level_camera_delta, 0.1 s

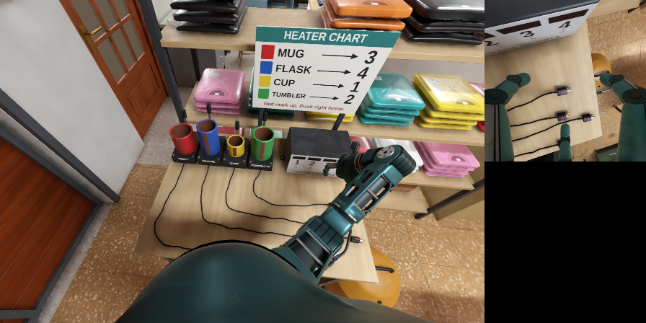R 361 617 352, 16 99 5, 64 -6 -77, 123, tips 0 -70 153, 61 35 153, -61 35 153. Base. Camera 733, 0 80 60, 100 0 0

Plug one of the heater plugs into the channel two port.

R493506498500505491485t500505500i491495500m509495500 B500500500
